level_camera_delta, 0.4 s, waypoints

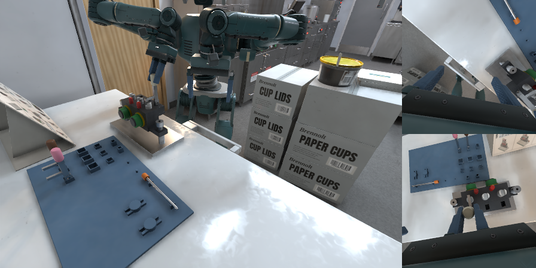R -167 255 725, -32 88 -35, -74 0 67, 23. L 32 264 605, 0 100 0, -98 0 21, 110. Base. Camera 498, 1 56 83, 100 -2 0

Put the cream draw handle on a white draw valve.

R500514500501501500477 L500500500 B500500500
